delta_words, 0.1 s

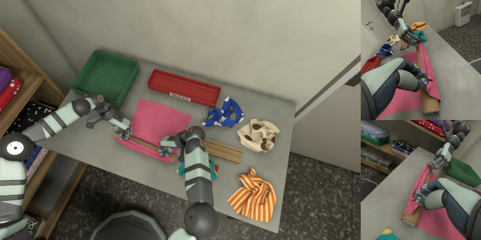R -72 880 237, -18 91 -38, -86 4 50, 0, tips 12 41 102, 20 44 104, 3 46 105, -10 42 102. L -257 880 317, -9 92 -39, -99 -5 10, 0, tips 13 -36 102, 17 -47 105, 3 -46 104, -11 -43 102. Base. Camera 957, -1 91 41, 100 1 0

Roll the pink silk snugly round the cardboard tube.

R right 4 down 2 away 8t504519489i497488494m501494496r500500500 L right 4 down 1 away 10 tipaway 0 open 1t501497499i500505498m500500500r500500500 B500500500
